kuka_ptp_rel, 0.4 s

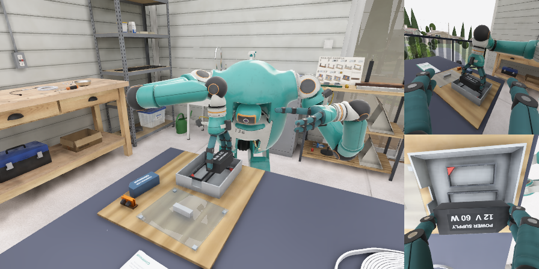R joints 96 64 -54 122 -91 96 103, 442 -135 92, 7 6 -100, -91 41 -4, 118, tips 0 -67 146, 12 68 147, -12 68 147. L joints 41 36 13 132 -79 68 -114, 413 86 231, 19 -98 -7, -98 -20 5, 126, tips 0 75 145, 12 -74 147, -12 -74 147. Torso joints 386. Camera 1139 -125 454, -92 -9 -37, -9 100 0

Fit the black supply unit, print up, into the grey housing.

R: PTP_REL {A1 -0.21, A2 0.28, A3 0.05, A4 0.16, A5 -0.02, A6 -0.13, A7 -0.15}
R: GRIP(102.8)
L: PTP_REL {A1 0.02, A2 0.00, A3 -0.05, A4 0.05, A5 -0.06, A6 -0.03, A7 0.06}
